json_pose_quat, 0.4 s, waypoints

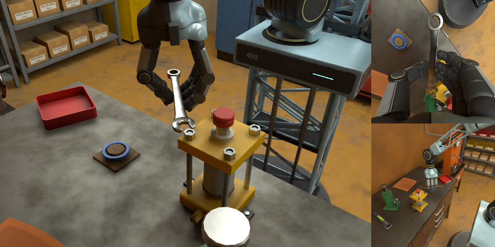R 578 -6 1072, -4 5 -100, -69 73 6, 12, tips 0 -20 175, 30 15 178, 0 16 177, -30 16 177. Base. Camera 1010 342 1398, -65 -49 -58, -61 79 0
{"arm": {"position": [0.578, -0.006, 1.072], "rotation": [0.010, 0.369, -0.929, -0.030], "gripper": 0.012, "thumb": [0.000, -0.020, 0.175], "index": [0.030, 0.015, 0.178], "middle": [0.000, 0.016, 0.177], "ring": [-0.030, 0.016, 0.177]}, "base": [0.000, 0.000, 0.000]}

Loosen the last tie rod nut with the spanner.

{"arm": {"position": [0.585, 0.003, 1.072], "gripper": 0.000, "thumb": [0.000, 0.000, 0.167], "index": [0.030, 0.001, 0.172], "middle": [0.000, 0.005, 0.173], "ring": [-0.030, 0.003, 0.172]}}
